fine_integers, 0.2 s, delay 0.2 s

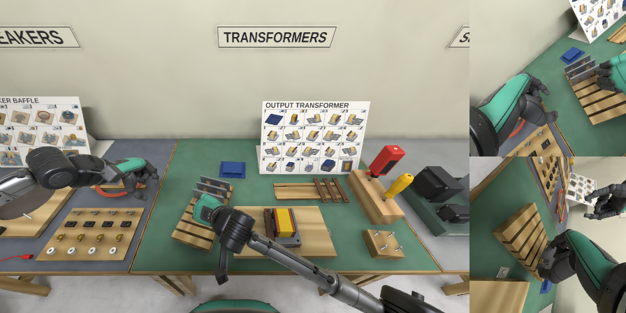R 374 64 79, 59 -17 -79, 26 96 -2, 25, tips 15 19 124, 15 75 125, 6 43 74, -10 40 66, -21 39 59. L 397 244 169, -4 -17 -98, -97 26 -1, 26, tips 15 -18 125, 15 -75 126, 6 -43 74, -10 -40 66, -22 -39 60. Base. Head 0 42. Camera 100 0 584, 72 0 -70, 0 -100 0
37356,6424,7899,3211,24667,-1351,2519,1498,1899,12392,1481,7488,12532,616,4347,7428,-959,3997,6593,-2148,3920,5925,39668,24389,16904,18268,-23808,1722,2595,1549,-1828,12453,1515,-7525,12575,602,-4321,7396,-970,-4003,6572,-2155,-3882,5960,0,0,0,-26,7330

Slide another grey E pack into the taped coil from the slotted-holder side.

39427,8762,7108,3138,21618,-1780,2529,1507,1926,12393,1470,7441,12528,658,4271,7385,-962,4069,6562,-2110,3905,5877,39662,24369,16913,18267,-23807,1726,2581,1540,-1846,12452,1510,-7493,12574,576,-4305,7391,-974,-3998,6567,-2136,-3876,5962,8,15,0,-34,7327
